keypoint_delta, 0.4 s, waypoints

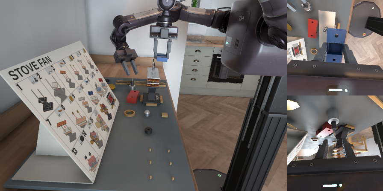R -45 269 887, 40 71 -58, 82 0 57, 36. L 84 159 789, 0 100 0, 100 0 -1, 41. Base. Camera 381, 2 40 91, 100 -5 0

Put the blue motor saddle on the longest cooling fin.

R501501498500500499500500500 L473502499491501500511501500 B500500500
